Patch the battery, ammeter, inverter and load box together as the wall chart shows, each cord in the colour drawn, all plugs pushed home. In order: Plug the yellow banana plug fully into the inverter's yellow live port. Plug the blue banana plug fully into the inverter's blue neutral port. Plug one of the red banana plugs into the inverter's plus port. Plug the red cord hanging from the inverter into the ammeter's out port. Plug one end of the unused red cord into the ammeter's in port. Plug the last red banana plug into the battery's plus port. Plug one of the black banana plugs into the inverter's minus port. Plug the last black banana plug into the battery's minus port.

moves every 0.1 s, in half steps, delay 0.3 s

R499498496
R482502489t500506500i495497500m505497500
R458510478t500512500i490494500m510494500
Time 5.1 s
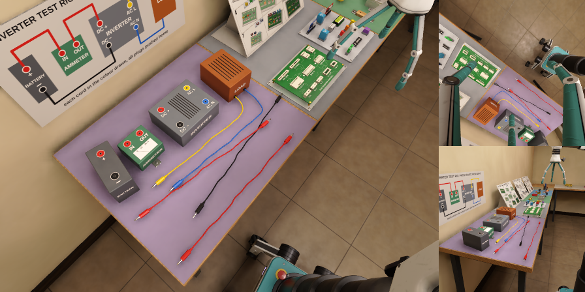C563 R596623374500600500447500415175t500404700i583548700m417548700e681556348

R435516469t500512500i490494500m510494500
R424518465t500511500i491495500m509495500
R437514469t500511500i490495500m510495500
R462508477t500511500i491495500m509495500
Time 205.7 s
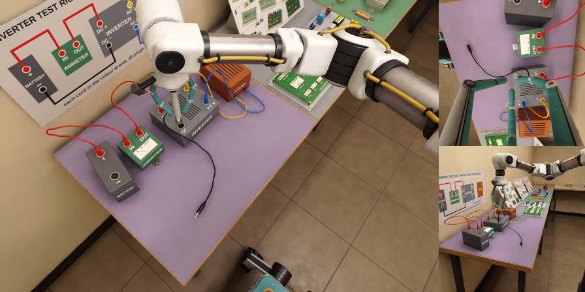C563 R479657352500600501470499595026t500481699i517510699m484509700e569601350

R512522429498384500500
R512524431498384500500e509498503
R510526434500384500500e507498503
R510528434500384500500e502498502
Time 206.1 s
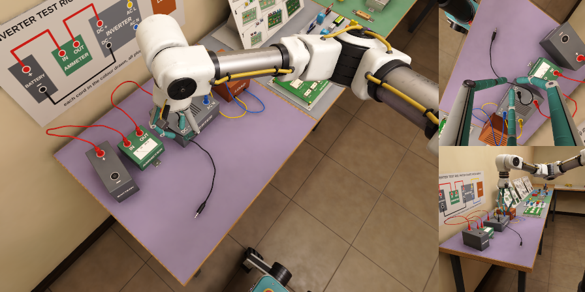C563 R481660340500600500417500556026t500481699i516510699m484509700e571602351

R510532434500384500500e502502500
R510534432498384500500
R510536432498384500500
R510540430498382500500
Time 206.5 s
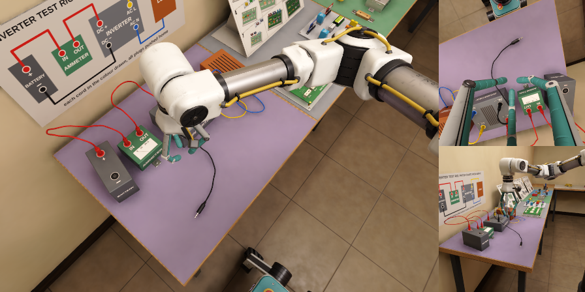C563 R483665328500600500401500484026t500481699i516510699m484509700e571602351

R511546428500382500500
R513556423500384500500
R513562423500390500500
R510566434500418500500
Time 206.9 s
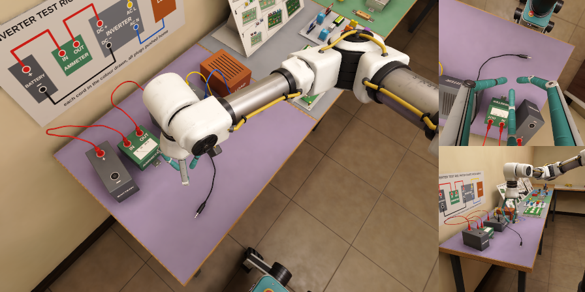C563 R485671318500600500427500432026t500481699i516510699m484509700e571603350

R508562448500452500500
R505546467
R503526481
hold
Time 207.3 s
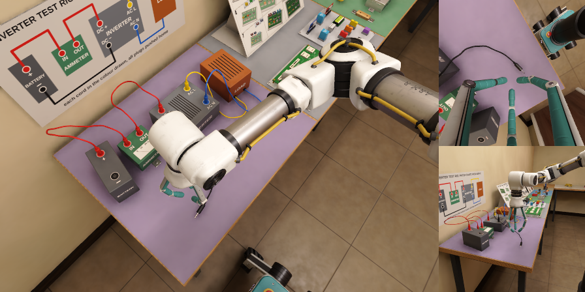C563 R487683306501600500478500402026t500481699i516510699m484509700e568607347

R501504494
hold
hold
hold
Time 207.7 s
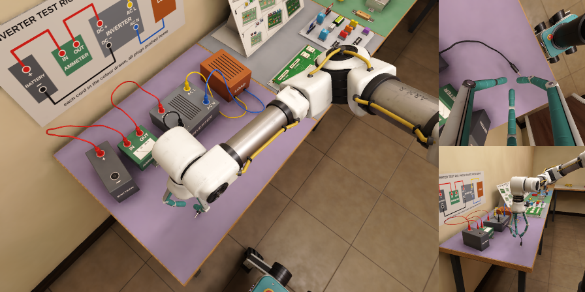C563 R488687304500600500481500402026t500481699i516510699m484509700e568609346

hold
hold
R500498500
R500500500
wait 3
R512514500
R525530504
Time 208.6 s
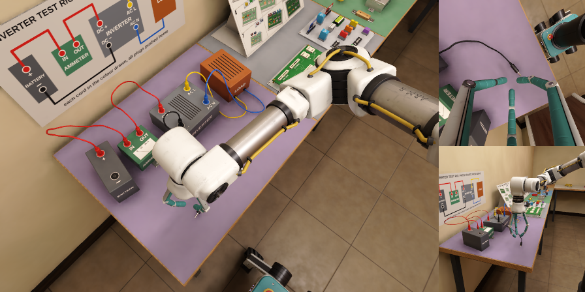C563 R488687304500600500481500402026t500481699i516510699m484509700e568609346

R535546507
R535552507e539512504
R529552504
R518546501
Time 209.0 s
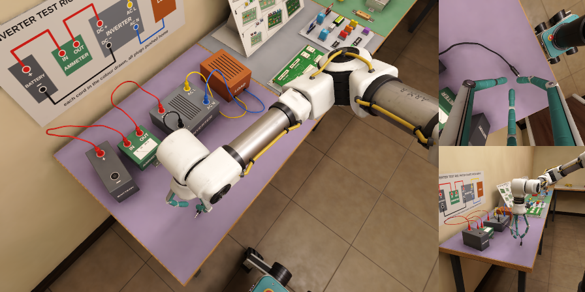C563 R491691305500600500480500402026t500481699i516510699m484509700e571611347

R510538500
R504532499
R500524500
R500518498
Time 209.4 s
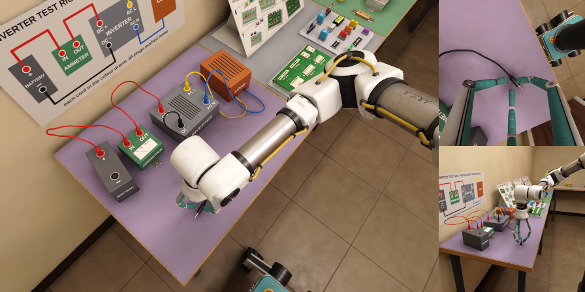C563 R495700306501600500481500402026t500481699i516510699m484509700e575613346

hold
hold
hold
Rt500503500i498499500m502499500
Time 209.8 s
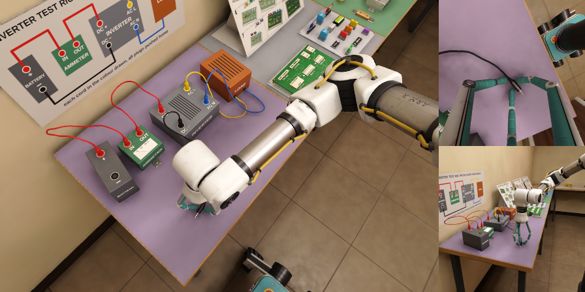C563 R494703306500600500481500402025t500481699i516510699m484509699e575615346

Rt500505500i496497500m504498500
Rt500505500
R502502498t500505500i496497500m505498500
Rt500505500i499500500m505497500
Rt500505500m505497500
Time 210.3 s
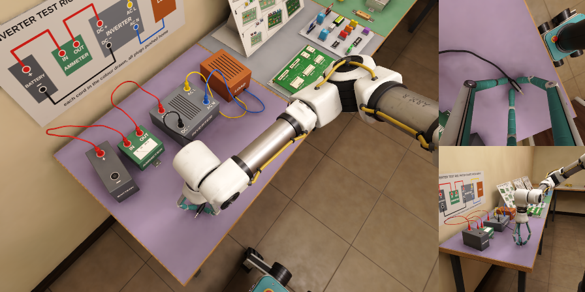C563 R494703306500600500481500402020t500485699i514508699m484509700e575615346

Rt500506500m505497500
Rt500502500m505497500
R502502498500500500500t500501499m506497499
Ri500499499m506496499
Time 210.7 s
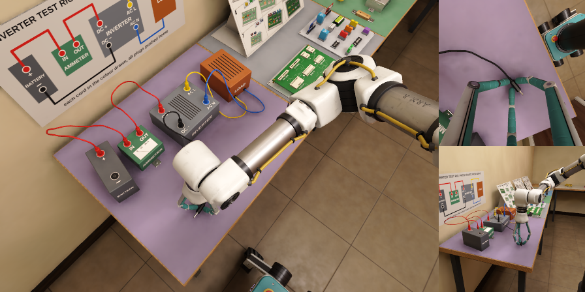C563 R494703306500600500481500402015t500489700i514508700m488507700e575615346

hold
R504502497t500502499i498498499m503499499
Rt500506498i492495498m507497497
Rt500510497i486492496m512494495
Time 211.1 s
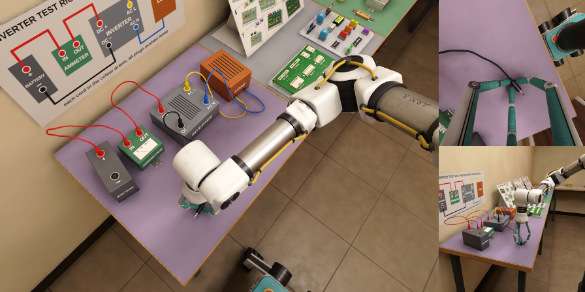C563 R494703306500600500481500402013t500489700i515509700m491505700e575615346

Rt500511496i485491494m514493494
R502492498m512494495
R500482498i486490495m511496496
R498460500t500508497
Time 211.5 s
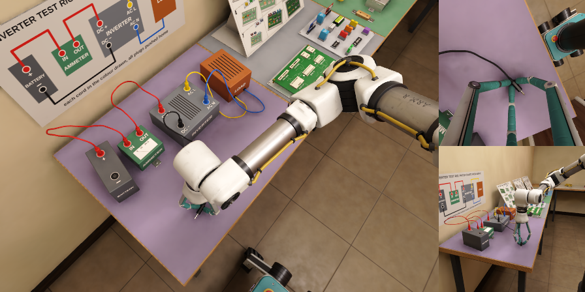C563 R494703306500600500481500402008t500492699i514509699m493502699e575615346

R494438503i486489495
R487406508500490500500
R477378511500480500500i485489494m511498496
R468360513500464500500
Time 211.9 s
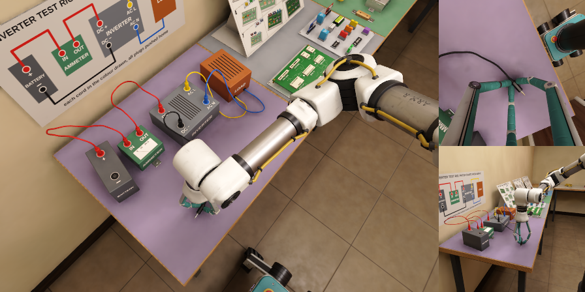C563 R494700306500600500481500402007t500493698i514509699m494502698e575613347

R460352514502454500500
R450352516507444503500
R444358515513440506500
R439372511524440515500e459424510
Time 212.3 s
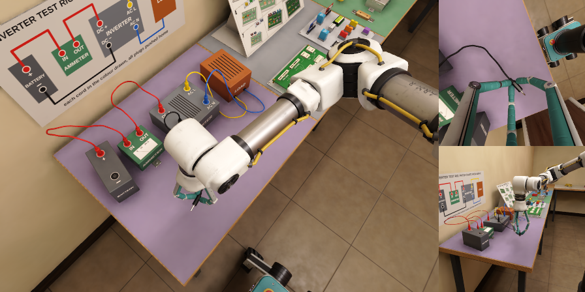C563 R490680308499600500494500400007t500493698i514509700m494502698e571602351

R439390509536442523500i486488494m512499496
R434408506547446529500
R432426506553452530500
R426442503557456532500
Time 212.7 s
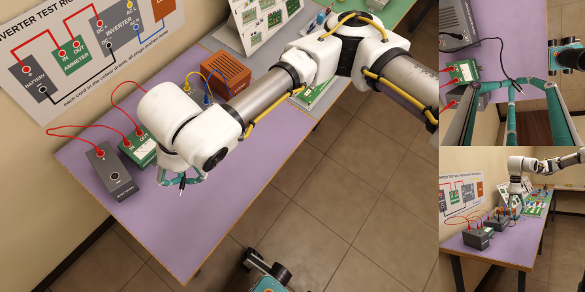C563 R480658312493599508527509404007t500493698i514509700m494502698e564590352

R422456504559458532500
R415472503563462529500
R413490503567464526500
R409514502569468526500
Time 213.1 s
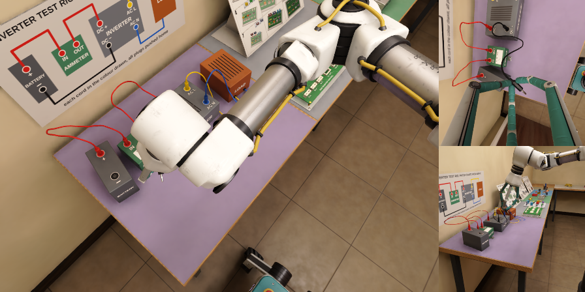C563 R467645315470590531547542423007t500493698i515508700m495503698e557585350

R409536502571472526500i484490493
R417562500573476525500
R425584499573480525500
R441604495567484528500i483490493m510499497
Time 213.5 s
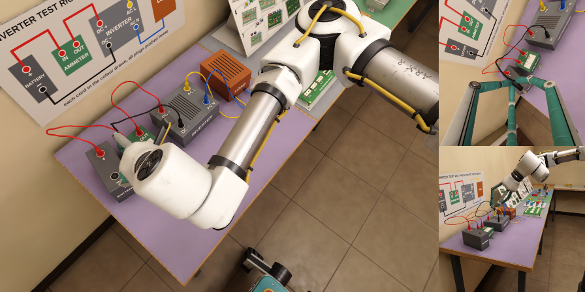C563 R451643317449568553551573455007t500493698i515507700m495503698e546587345

R456610492557488528500
R474596490538492523500e485600440
R488570490522496515500e508590458
R497542492t501507498e519568477
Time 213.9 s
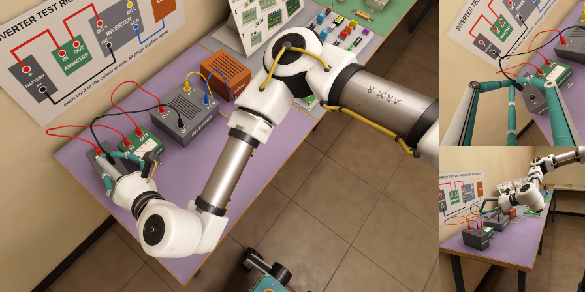C563 R438656318435534568541591493007t500493698i515508700m495503698e536599333

R502524498e519544489
hold
R500506500
R500502498
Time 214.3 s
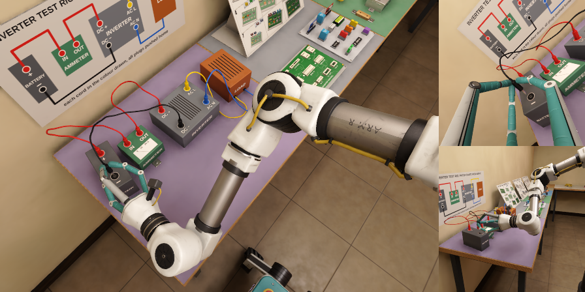C563 R435667317431519570533594506007t500493698i515508700m495503698e538612327

hold
hold
R501508496503500508500
R504516497506500515500t501506498i482490493m509499497e509534482
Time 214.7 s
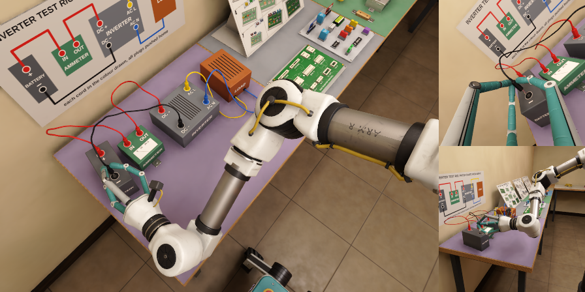C563 R435668318431519570533594506007t500493698i515508700m495503698e538613327

R504520497508500515500e515544478
R500516500506502513500e515540481
R498514498e510528484
R496512499
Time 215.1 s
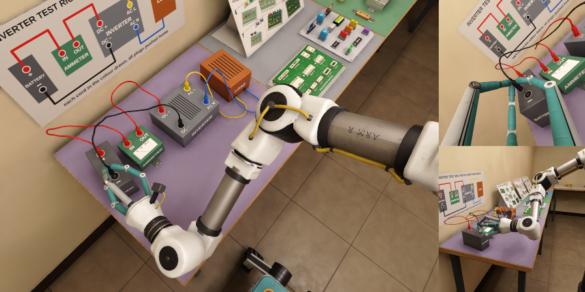C563 R435670318430514570527596508007t500493698i514509700m494503698e540617325

R499510496498500498500
R503510493495498495500
R505506493
hold
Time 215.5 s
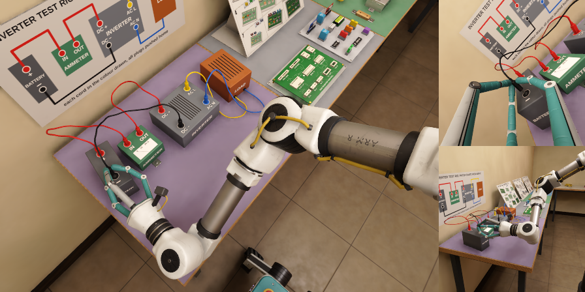C563 R435672318430511571524597509007t500493698i515508700m495503698e541621323

hold
hold
hold
R501504496495500497500t501511496i473487488m514497495
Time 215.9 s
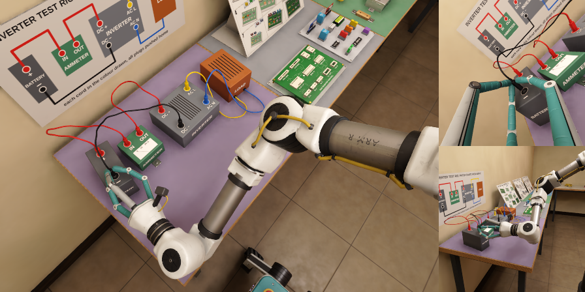C563 R435673317430513570526596508007t500493698i515508700m495503698e541621323

R503508495493500493500t501512495i472486487m516496494
R503512495490502489500t501512495
R502512498488500488500t501511496i474488489
R502512498488500490500
R502514498491500491500
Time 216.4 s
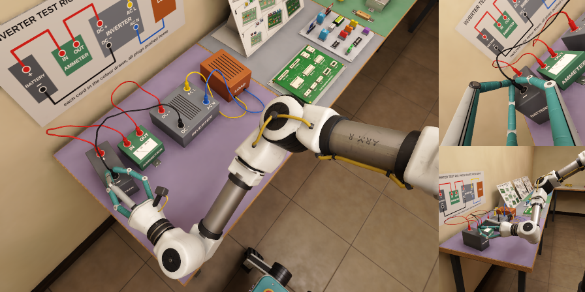C563 R436674317430517570528596505006t500493698i515507699m495503698e542620324

Rt501513496i473488488m514498495
Rt501513495
R501506496497500496500t501513495
Rt501513495i473489488
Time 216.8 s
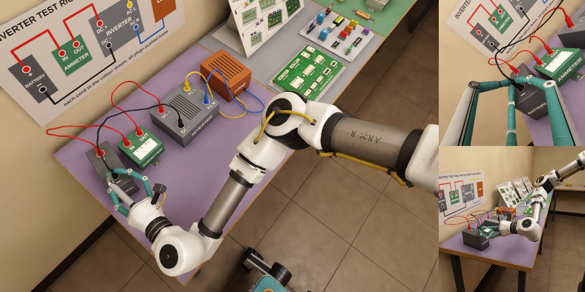C563 R436676317432524569533594500007t500492698i515506699m495502698e542620325

Rt501513495
Rt501513495m513499495
R501502496498500498500t501507498i486495495m507499498
R501498496495500497500t500500501i500500501m501500500
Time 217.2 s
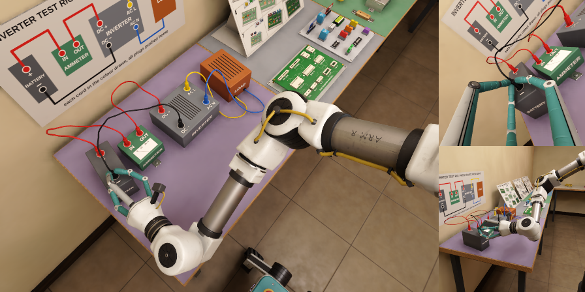C563 R436676317432525569534594500007t500491698i514506699m495501698e542619325

R500490500481500483500t500499500i501501500m499501500
R497480507460500464500t500499500i501501500m499501500
R494470513441502442500t500499499i501502499m498502500
R492462515426502428500t500498500i502502500m497502500e515450544
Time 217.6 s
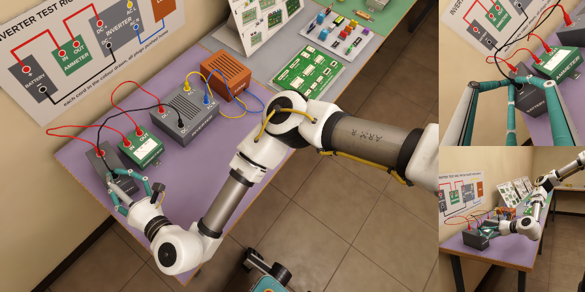C563 R436676317433529568537593496010t500489699i516506700m495501698e543619326

R489460518417500421500t500494500i504503500m491507500e504482516
R487464518413498420500t500492500i501502500m491508500e476486491
R486472514414498424500t500495500i499501500m492507500e440462475
R485480508421496431500i497500500m496504500e413440462
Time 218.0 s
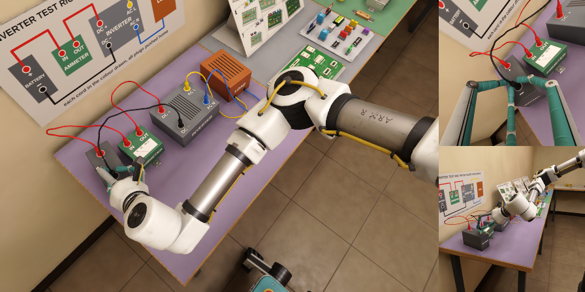C563 R436675319454573550567566466019t500486699i518509699m488505699e544611333

R486484502433498441500m501500500
R491488495456498462500m503498500
hold
hold
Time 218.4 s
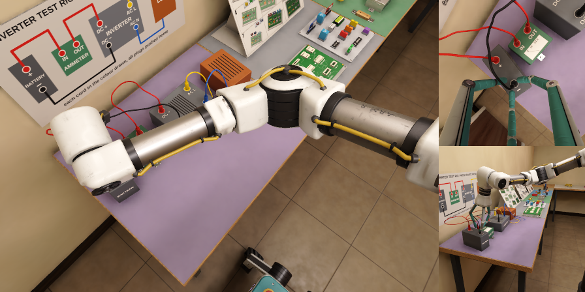C563 R436673321491599510585513448028t500481699i517510699m481512699e533603328

R504496497498500498500
hold
hold
Rt500499500m499500500
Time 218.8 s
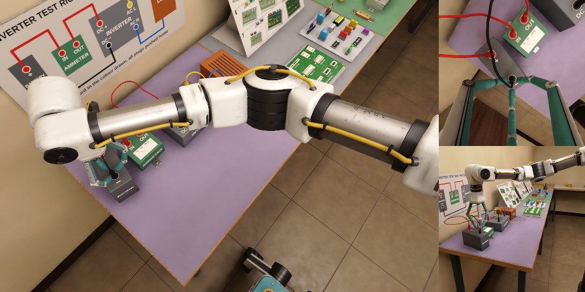C563 R436673319500600500585500448025t500481699i516510699m484510699e528600324

Rt500503500i496498500m503498500
hold
Ri496498500
Rt500503500i496498500m503498500
Rt500503500i496498500m503498500
